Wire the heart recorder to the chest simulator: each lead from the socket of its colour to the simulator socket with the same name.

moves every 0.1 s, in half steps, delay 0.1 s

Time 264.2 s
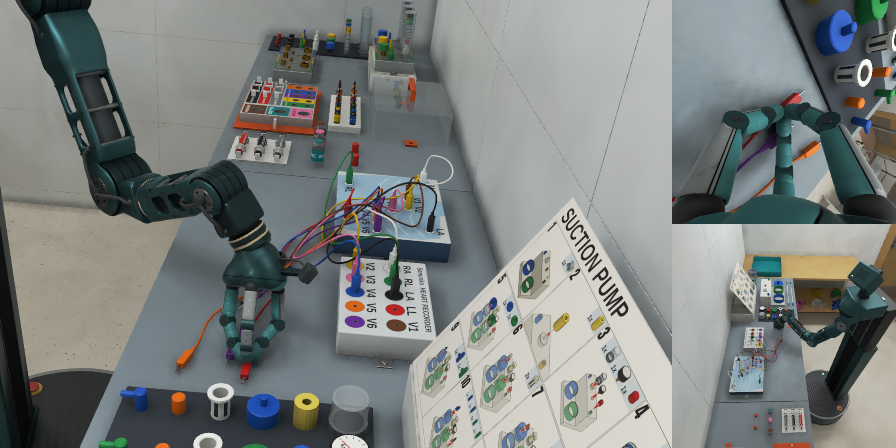C528 R481670460498582443412472462001t500491653i507504653m492505653e421640528

R500500488t500504497i492495495m507496495
R501492494t500500498i497498497m503498497
R499484496t500493500i505503499m495503499
R499482494t500489501i510506500m490506501
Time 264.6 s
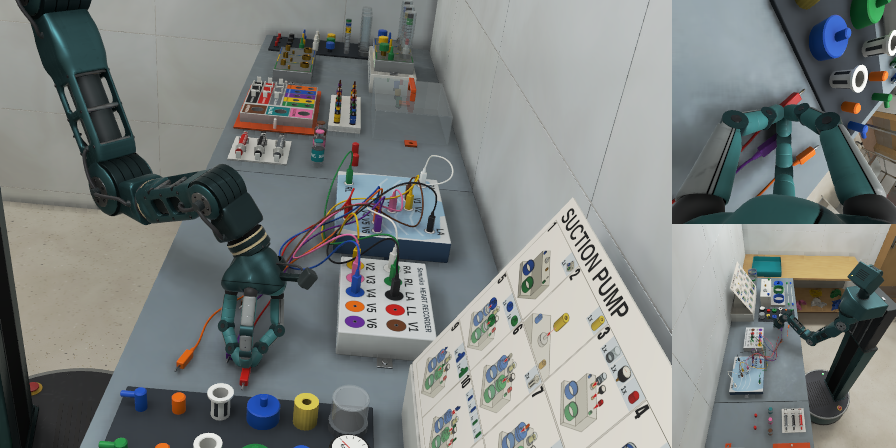C528 R481670458498582443412472462000t500491651i506504652m493504652e422639526

R500486488
R499492484
R499496484m498501500
R500498486
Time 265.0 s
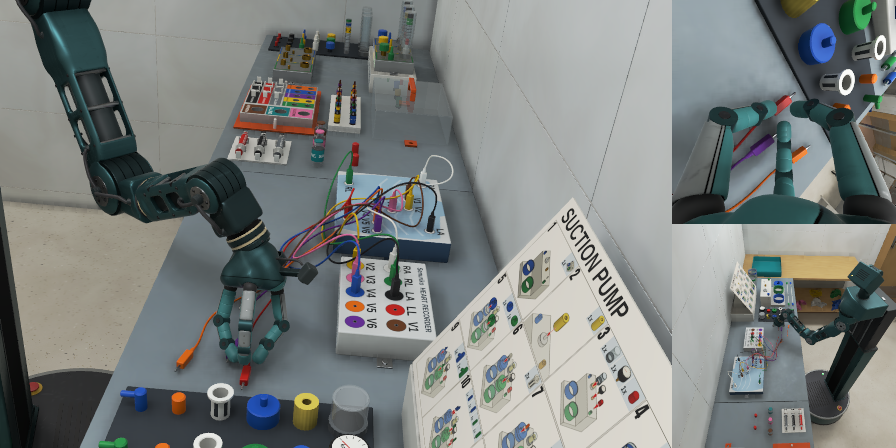C528 R481667455498582443412472462021t500481652i515509652m484509653e423637525

R500500490
hold
hold
hold
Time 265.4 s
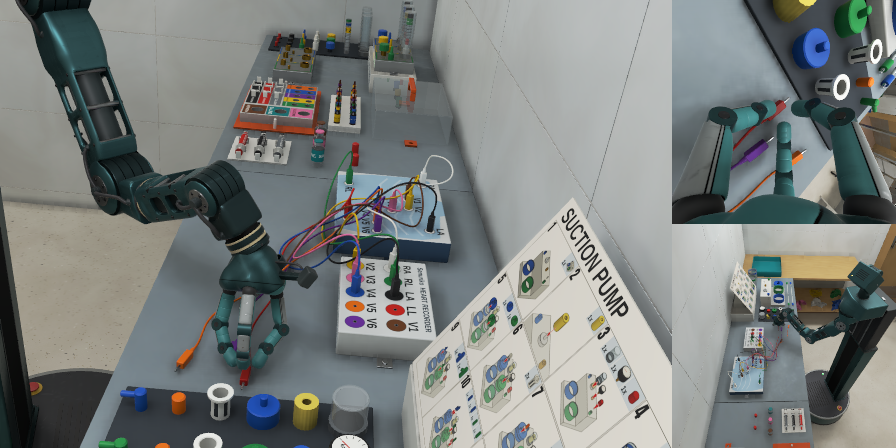C528 R481667453498582443412472462022t500480652i516509652m483510652e423637523

R502508502498504500500
R502516502496506501500
R502520502
R502520502498502500500t500502500i498499500m502499500
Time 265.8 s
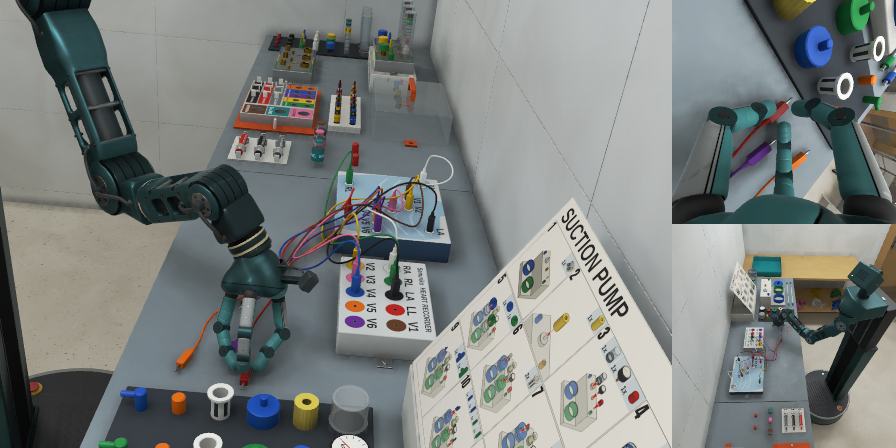C528 R482669453496581442411471465022t500480652i516509652m483510652e423637524

R500518502t500505500i496498500m504498500
R500514500m504498500
Rt500504501i496498500m504498500
R498510500502500500500t500498501i496498500m499500500
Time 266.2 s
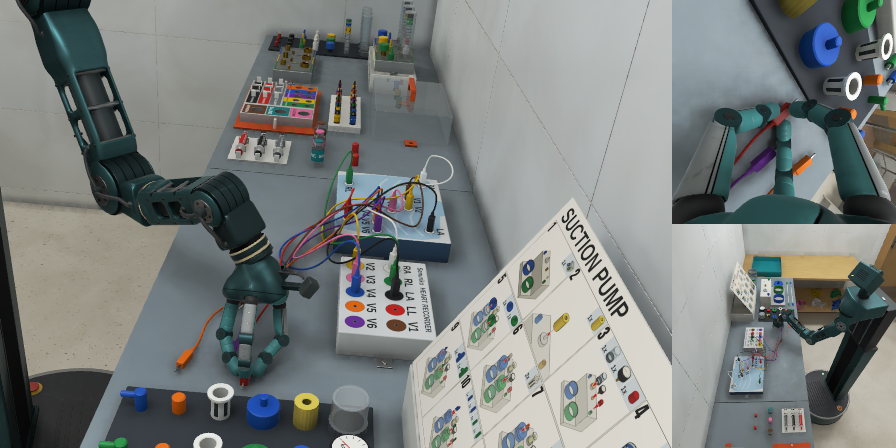C528 R482671453496581441411471466013t500486652i513508652m487508652e423638525

R498512498i496498500
R498514498i496497500
Ri496497500
R498512500t500503499i494497497m505497498
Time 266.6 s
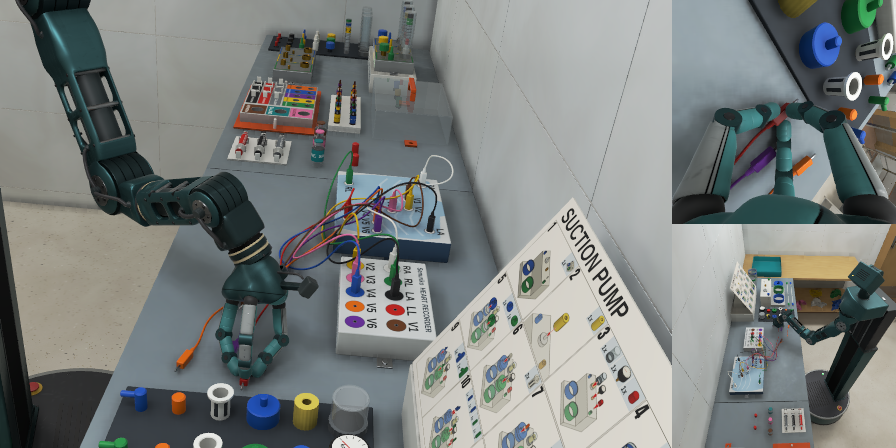C528 R482671453497581441410472466011t500486652i510506653m486508652e422638525

R498508500t500505498i493496495m507496497
R498500500
R498488500i493496496
R500476500i495497498
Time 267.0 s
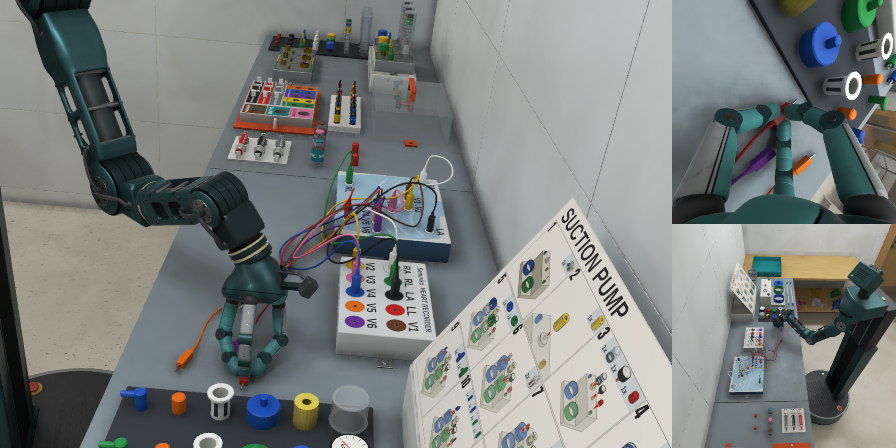C528 R482671453496581442411471466008t500486652i507504650m487507652e422638525

R500468500t500506497i499499500m507495496
R500470500t500507497m509494495
R500482500t500508496i498499499m510493494
Rt500509496i497498499m511492494
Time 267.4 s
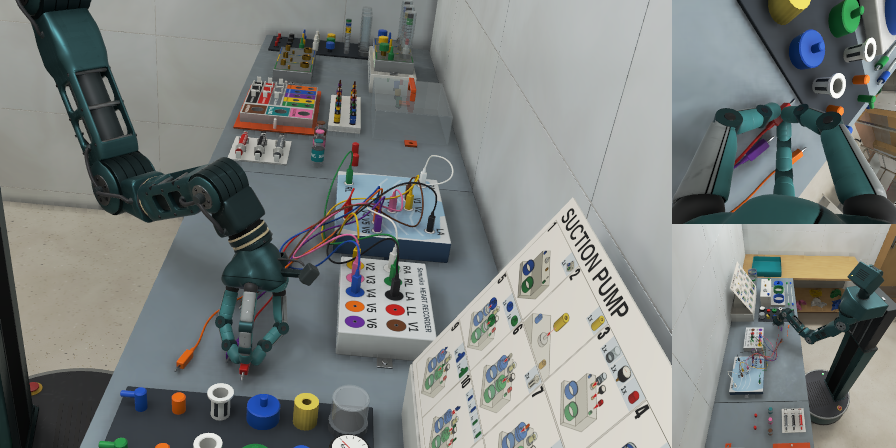C528 R482665453496581442410471466005t500487652i504503650m488507652e424637524

Ri496498498m512492493
Rt500510495m512491492
R500498502t500511494i495497497m513490491
R507490503502502500500t500512494m514489491
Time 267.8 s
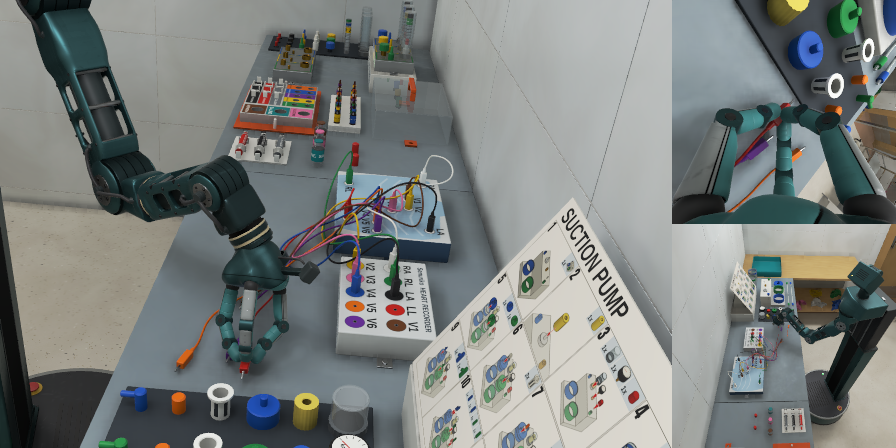C528 R482665453496581442411471466004t500487651i504502650m488507651e424636524

R513480506506504497500t499513493i494496496m515488490
R520476511513508494500m516487489
R525476514519512491500t499514492i493496495m517486488
R533472517522514486500t499514492i494496496m517486488
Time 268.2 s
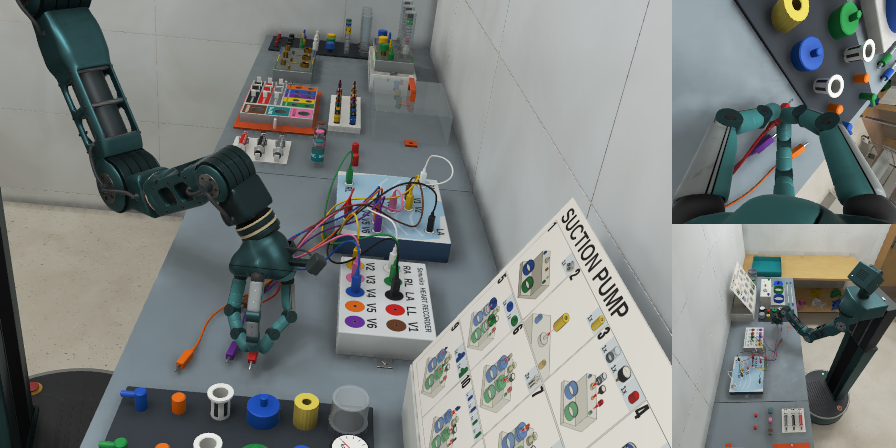C528 R485661455496585448408476468003t500487651i503502649m488507651e426634522

R540472520526516484500t499514492m517486488
R542474521530518483500t499514492i495497497m516485487
R542476521530518483500t499514492m516485487
R542480521528518483500t499514492m516485487
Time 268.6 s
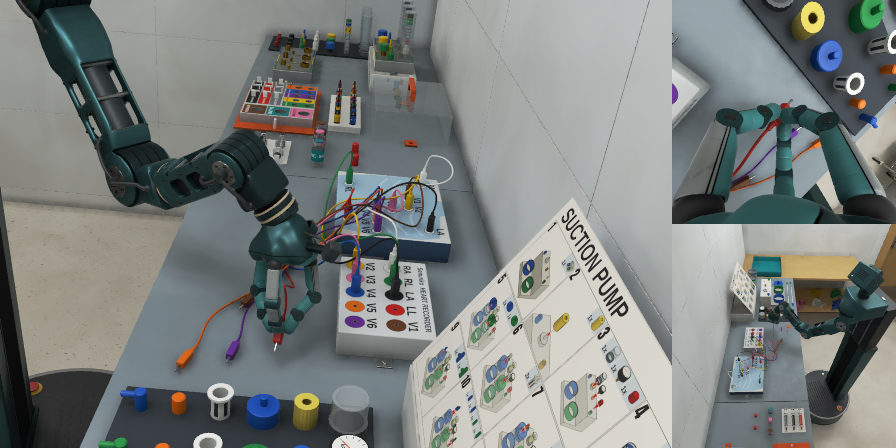C528 R494655460501594465403493477003t500487651i502501649m488507651e431629517

R542482523528518485500t499515492i496497498m516484487
R544482523530518483500t499515492m516484487
R544484523530518483500t499515492i497498498m516484487
R544486523528520483500t499515492m517484487
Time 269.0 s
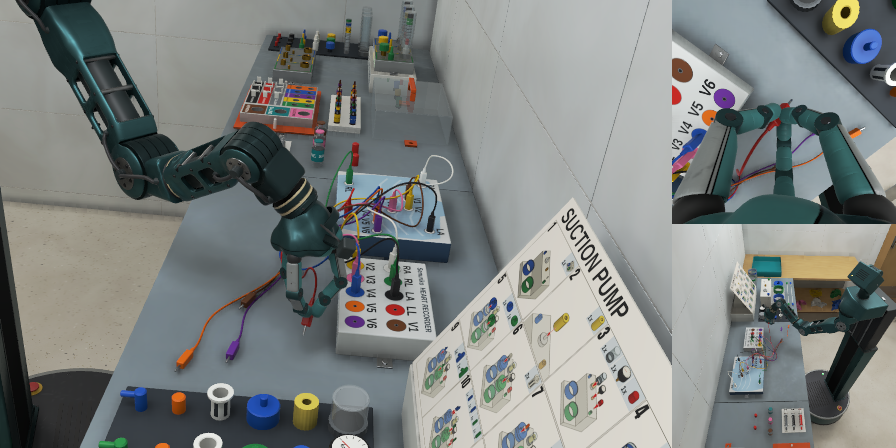C528 R503652466509598485401508490003t500487651i502501649m488507651e436623514

R544488523528518483500t499516491i496498498m518483486
R542490523528518483500t499516491i498499499m517483486
R542492523528518483500t499516491i498499500m517483486
R545494525528518483500t499516491i499499500m517483486
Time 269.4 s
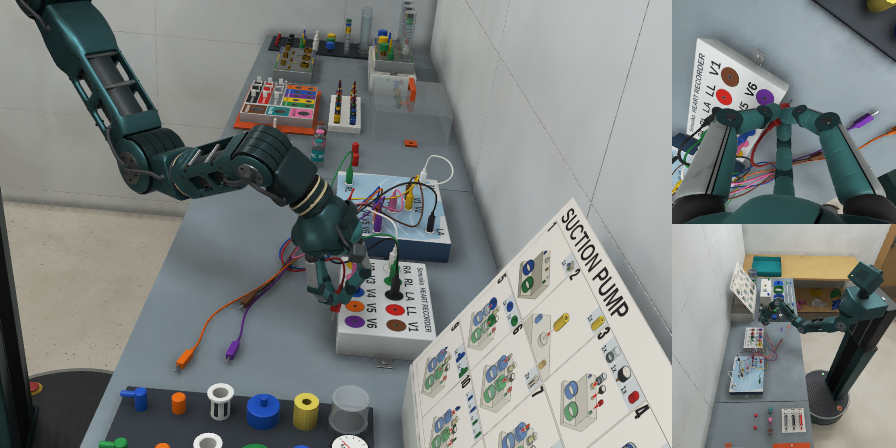C528 R513649471520598504402520507003t500487651i503501649m488507651e438620512

R545496525530518483500t499516491m517482486
R545498525530518483500t498516491m517482486
R544500523528518483500t498516491m517482486
R542504523528518483500t498516490m517482485
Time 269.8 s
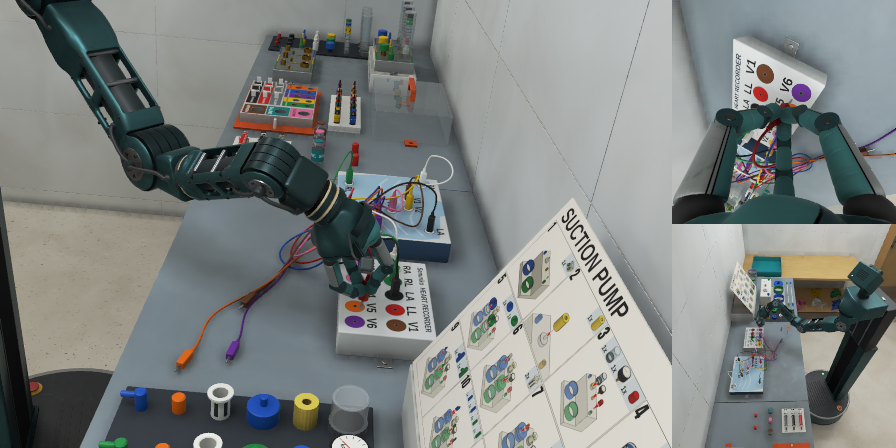C528 R523648477533592521407528525003t500487651i503502650m488507651e440618511

R540506524526518484500t498517490m517482485
R536512520522516486500t498517491m517482485
R529514517518512489500t498516491m517482485
R523518514511508492500t498516490m517482485
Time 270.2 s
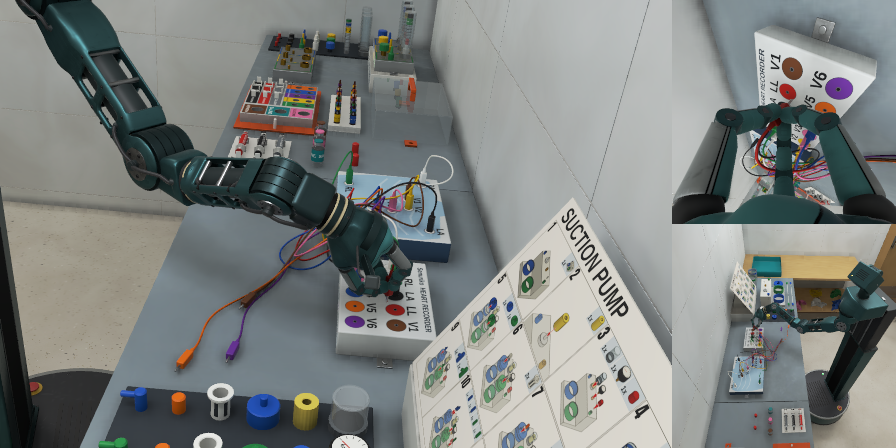C528 R532650482546583532415531541003t500488651i503502650m488507651e440618513

R516520512t498516490m517482485
R509514507t498516490m517482485
R502504502500500500500t498516491m517482485
R500500500t498516491m517482485
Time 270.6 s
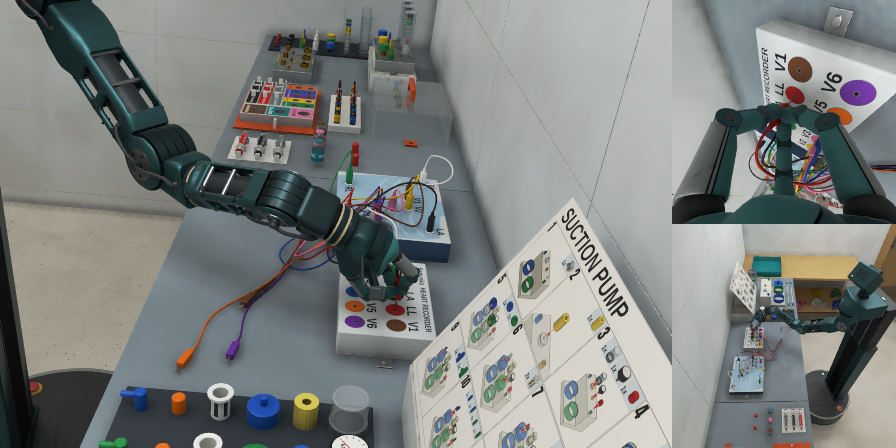C528 R535653484549581534416532545003t500488651i503502649m488507651e441619514

Rt498516491m517482485
Rt498516491m517482485
R500504500t498516491m517482485
R500508498502498502500t498516491m517482485
R500508498t498516491m517482485
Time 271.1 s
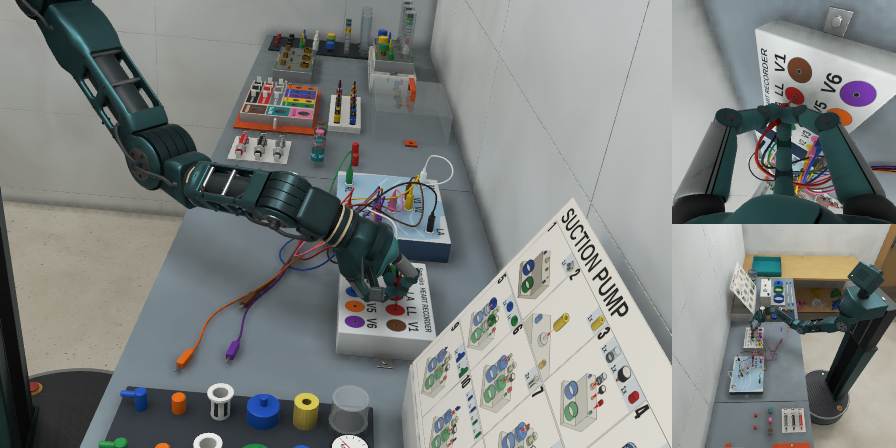C528 R535654484549581534416532545003t500487651i503502650m488507651e441619514

R500506498t498516491m517482485
R500508500t498516491m517482485
R500508502t498516491m517482485
R500508502t498516491m517482485
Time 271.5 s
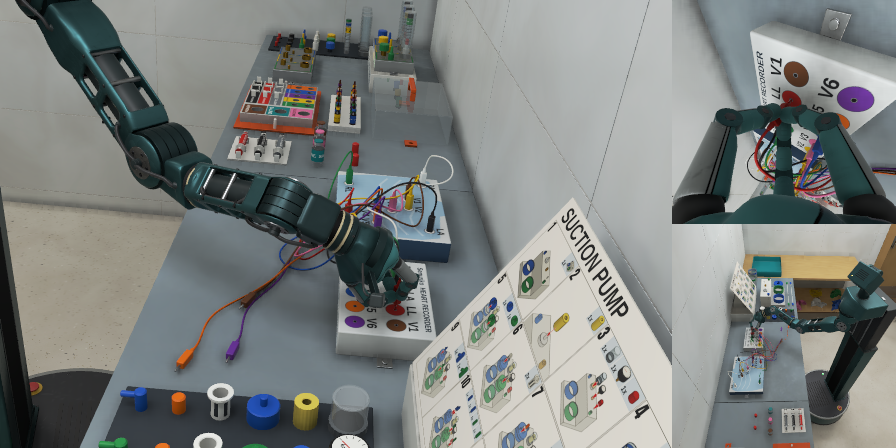C528 R535655483548581535416531544003t500487651i503502650m488507651e441618513

R500508500t498516491m517482485
Rt498516491m517482485
R500504500t498518489i498498499m520480483
Rt498520488i496497498m522479481
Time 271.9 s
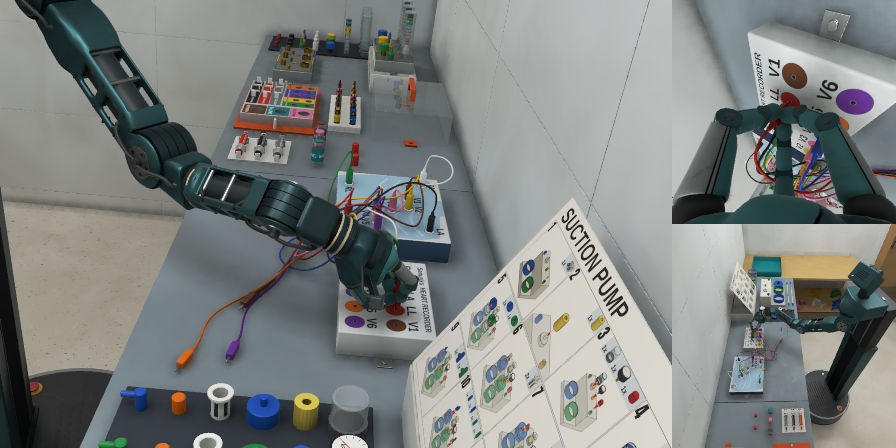C528 R535656483548580535416531544003t500488651i503502649m488507651e441618513

Rt498522486i493496496m524478478
R500506502t498521487i494496496m523478479
R500510502t498520488m522479480
R502514502t498520488i495497497m522479480
R502514502t498520488m522478480
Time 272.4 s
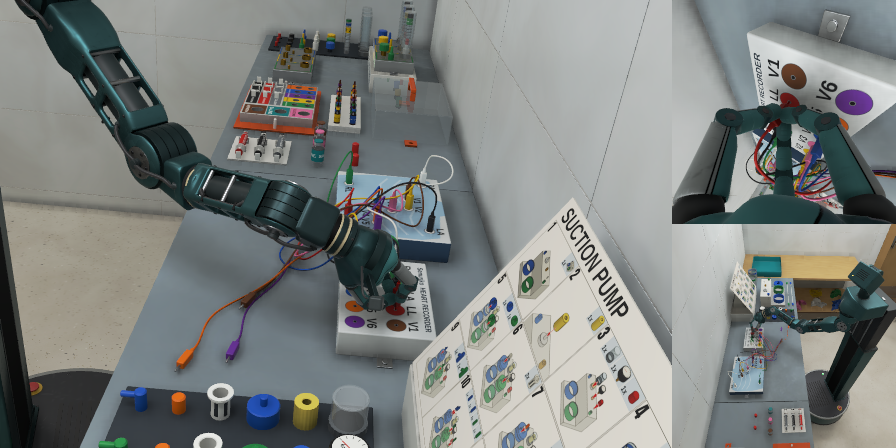C528 R534657483548580535416531544003t500488651i503502649m489507651e441618513

R502516502t498520488i496497498m522478480
R503520504t498521487m522478479
R503522504t498521487i497498498m522478479
R503526506t498521488m522478480
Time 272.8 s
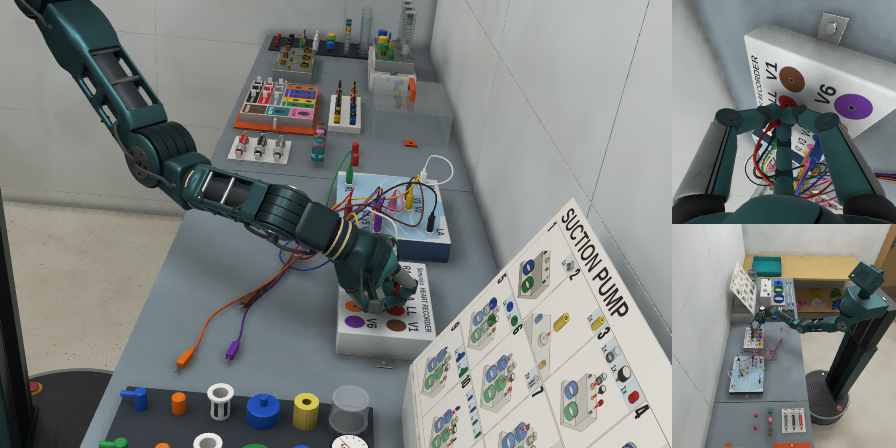C528 R535658483549580535416532544003t500488651i503502649m489507651e442618513

R505526505t498521488m521478480
R503524504t498521488m521478480
Rt498521487m522478480
Rt498521487m522478480
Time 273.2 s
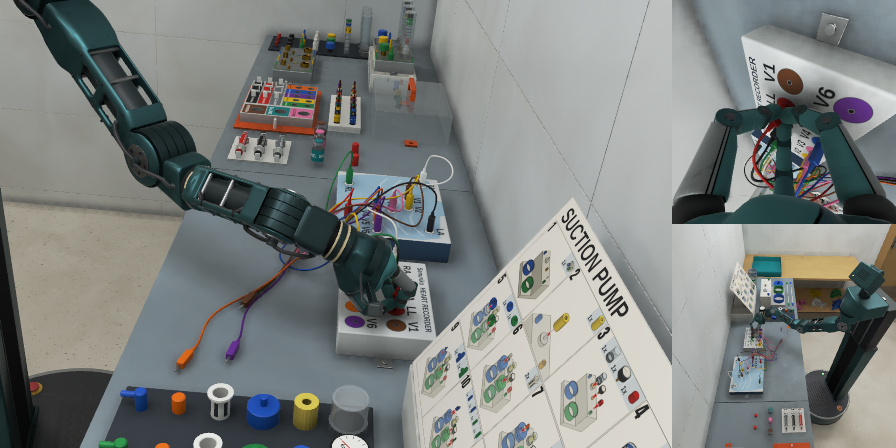C528 R535659483549580535416532544003t500488651i503502649m489507650e442618513

Rt498521487m522478480
R503522504t498521487m522478480
R503516504t498521487m522478480
R502510502t498516491i497498499m519486486
R500506502t499506497i499499499m506493496
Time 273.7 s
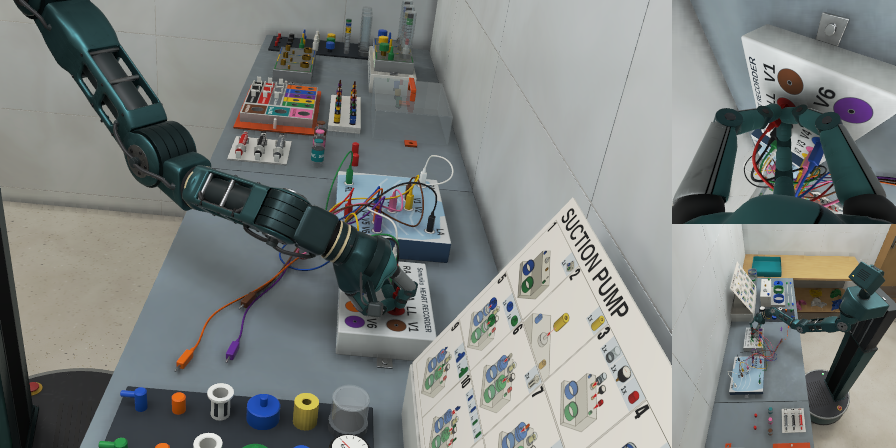C528 R535659483549580535416532544003t500488651i503502649m489507650e442618513

R500500500t500499500i501500500m499500500
Rt500499500i501501500
Rt500499500i502501500m499501500
R500498502t500498500i503502500
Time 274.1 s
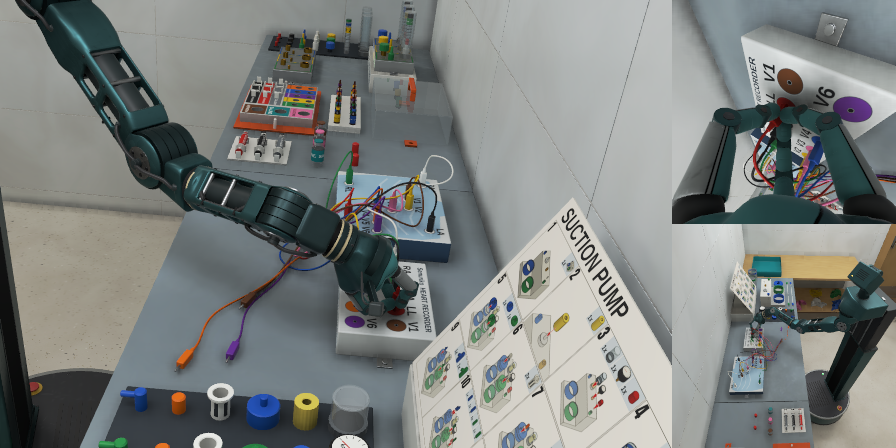C528 R535659483548580535416531544006t500486651i504502649m486508651e441618513

R500496500i502501500
R498496498m499500499
R493492495t500499499i501501500
R484486488496500501500t500500499
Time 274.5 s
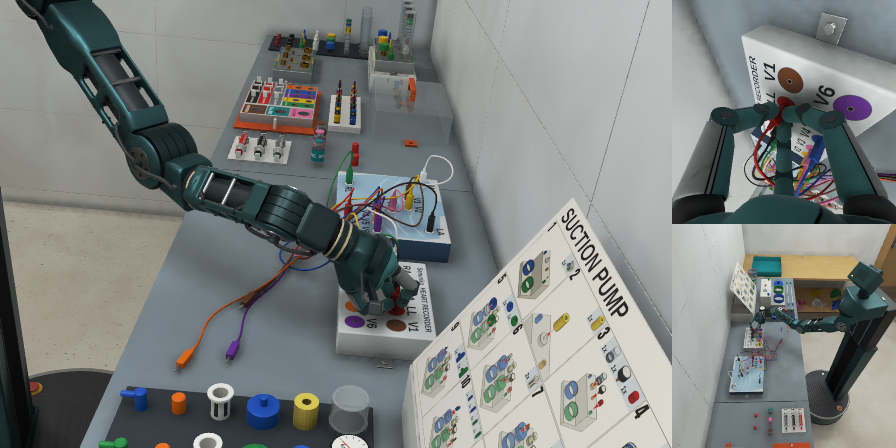C528 R534658483548581535416531544010t500484651i506503649m486508651e441618513

R479478485492498501500t500501500i502501501m500500501
R476476488481492505500t500499501i508504502m499500501
R476478490467486509500t500498502i508505503m499501502
R476478490454480514500t500497501i507504502
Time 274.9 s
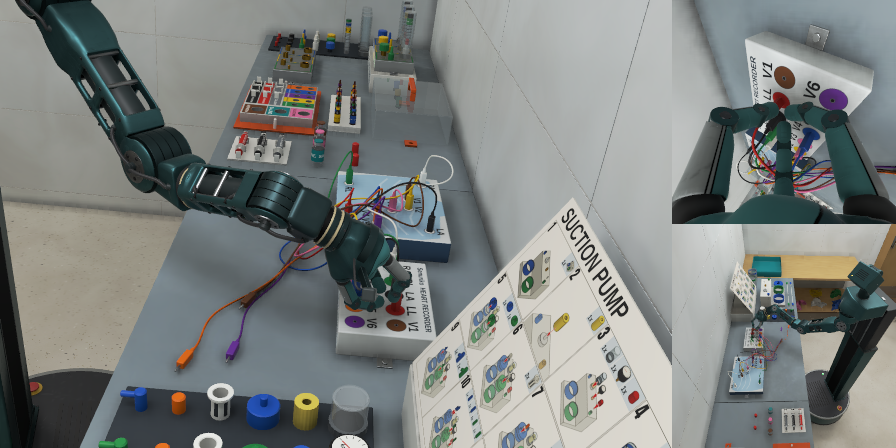C528 R530654480545585528413533538014t500483651i510506650m485509651e439620513

R474478490446476517500t500498501i504503502m499501501
R470478491438470520500
R466478491433466523500
R468480493429464524500i501501500
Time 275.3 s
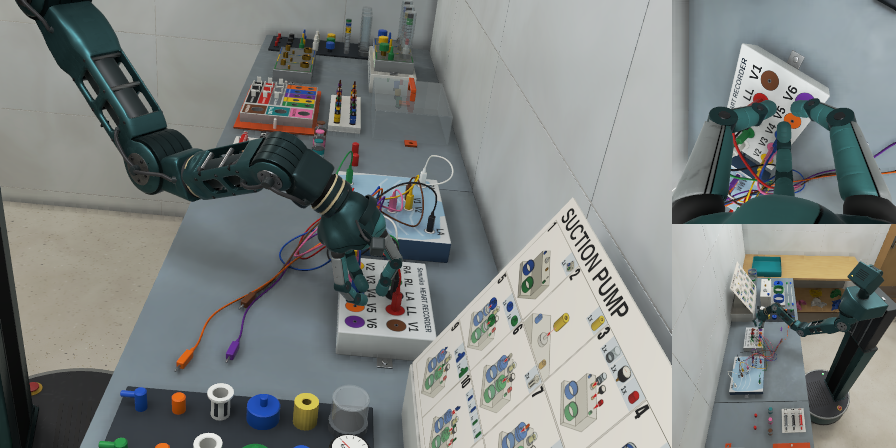C528 R523649477530595497405531506021t500481652i516509652m484509652e440622517

R468484493429464526500
R469488495432462528500
R469490495434460529500
R468492493436460531500
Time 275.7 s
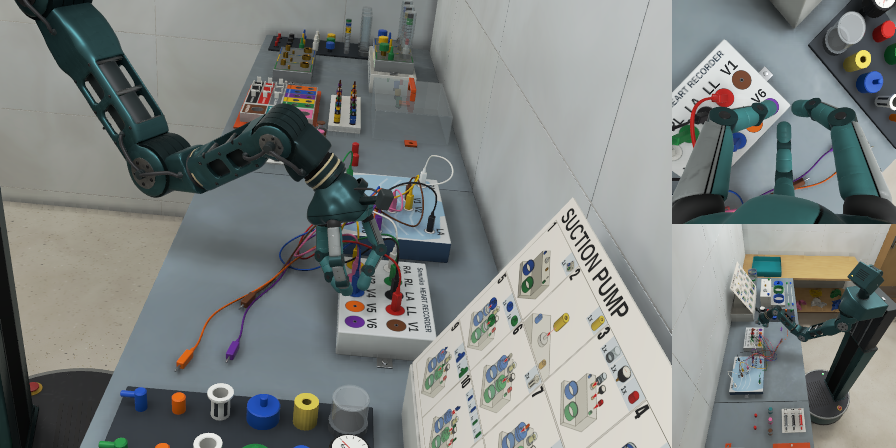C528 R516646474520587455405505469022t500481652i517510652m484509652e439627525

R468492493437460533500
R469494495437458535500
R467496495437456535500
R466496493439456536500
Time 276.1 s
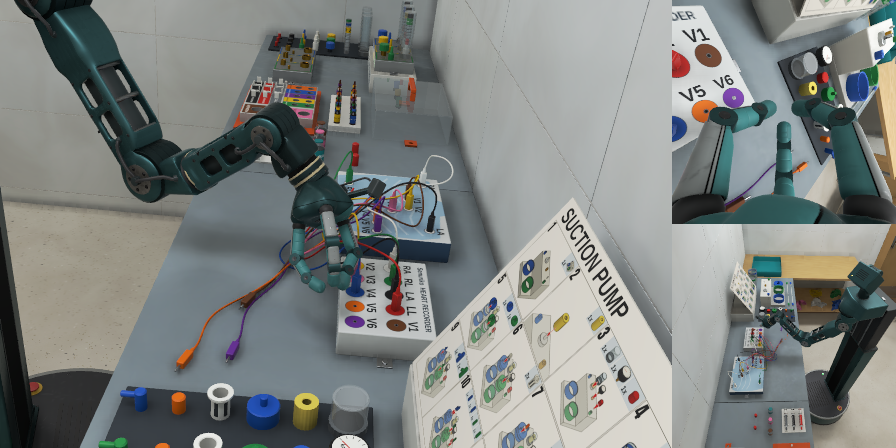C528 R509644472520563425422464449022t500481652i517510652m484509652e435634532

R470498493445458537500
R483498495467474524500
R494500499487490508500
hold
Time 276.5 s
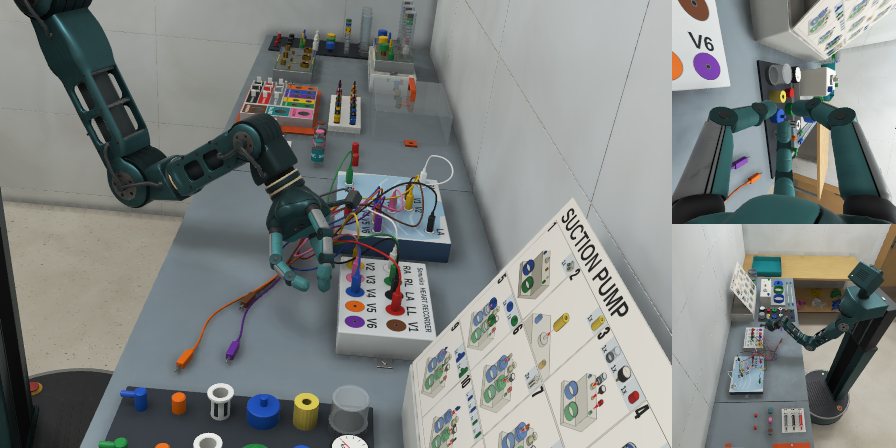C528 R504642471529542414445434449022t500481652i517510652m484509652e427640537

hold
R487500496479482518500
R472500492455464536500
R464500492447456545500
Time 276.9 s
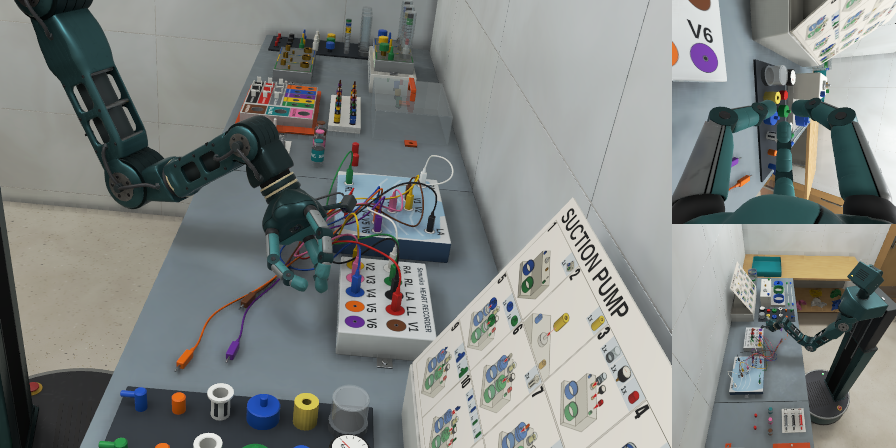C528 R503643470534535413456424452022t500481652i517510652m484509652e425641538

R464498492449456547500
R466500491449454549500
R466502491452454553500
R468502491454456554500
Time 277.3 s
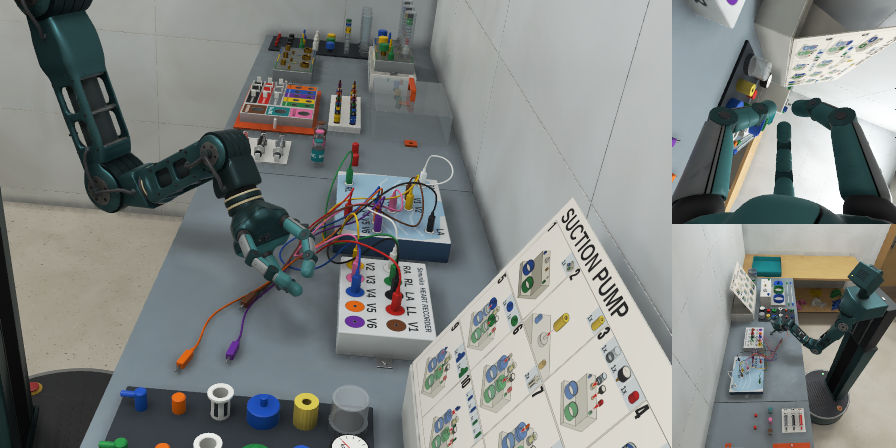C528 R496642469554518418499402478022t500481652i517510652m484509652e415645541

R468502491455458556500
R468502491457458558500
R468504491459458561500
R468504491464460563500
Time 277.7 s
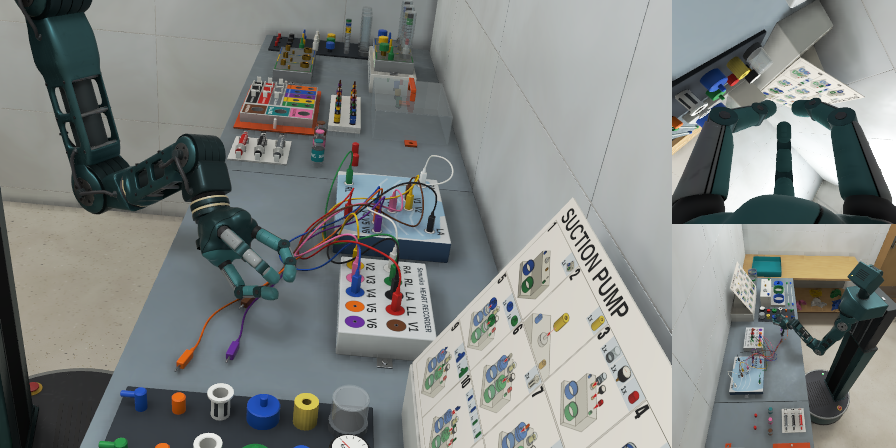C528 R489642467571520432541410516022t500481652i517510652m484509652e409647543

R468504491464462565500
R468506491466464566500
R470508493469466568500
R470508493471466572500
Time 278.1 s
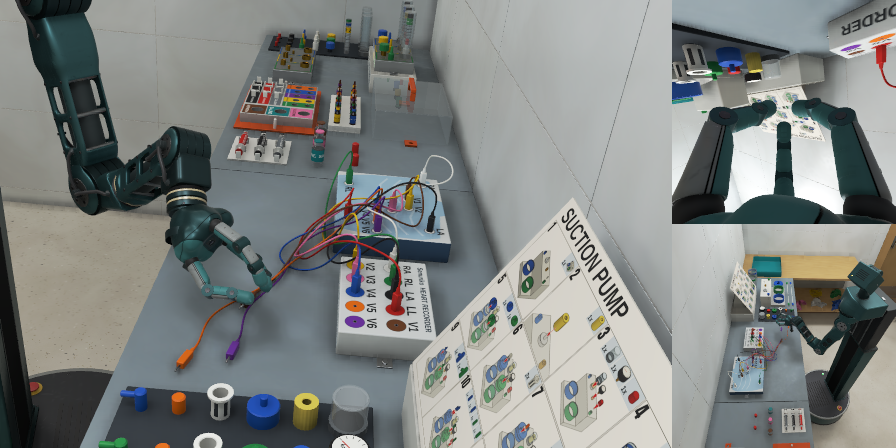C528 R482644465574540445567445551022t500481652i517510652m484509652e408647541

R470510493474468573500
R470512493476472575500
R471516495478474577500
R471518495480476576500
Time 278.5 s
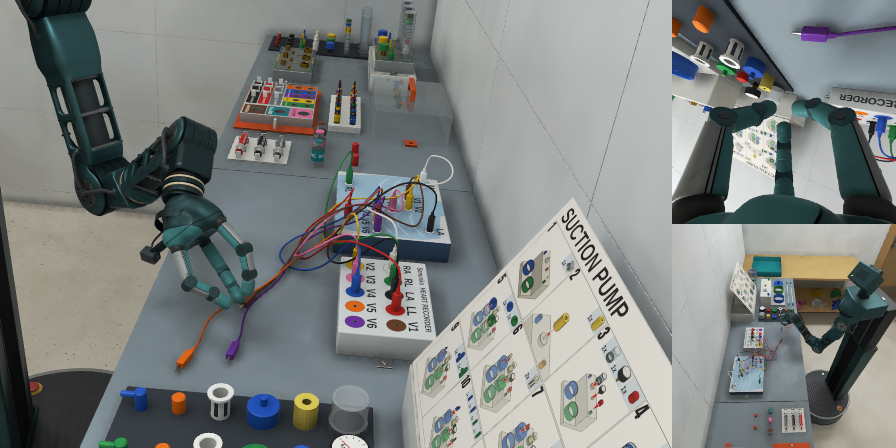C528 R475647464556566451569495572022t500481652i517510652m484509652e412646539

R471522495482480578500
R473526494485484580500
R472530492487486579500
R473534494490490573500
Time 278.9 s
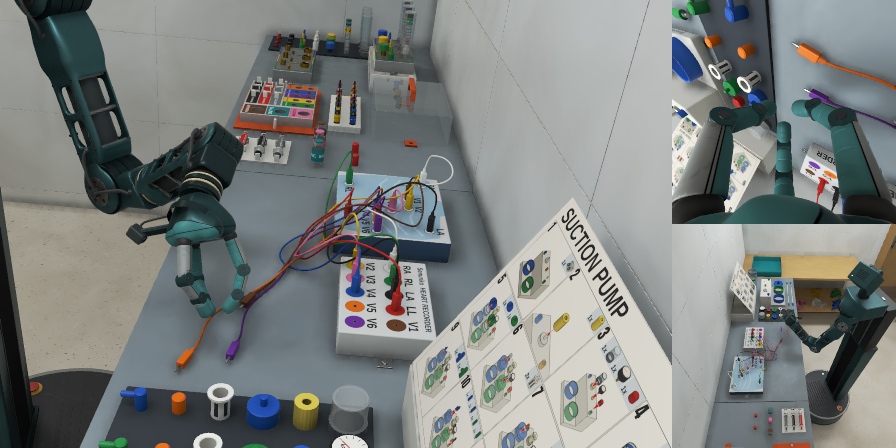C528 R468653462519583447547540579022t500481652i517510652m484509652e416644538

R475536496494494562500
R477540494495496545500
R477544494499498529500
R481542495500500514500
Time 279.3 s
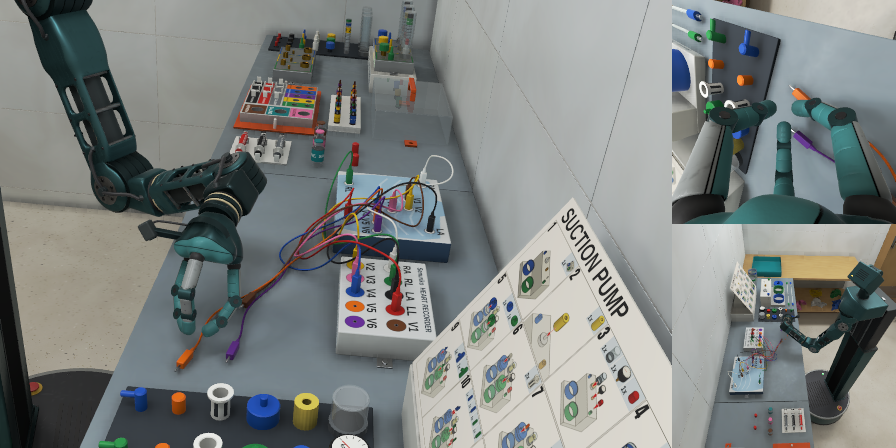C528 R462661461487582444523558578022t500481652i517510652m484509652e419644539

R488532498
R494518499
hold
hold
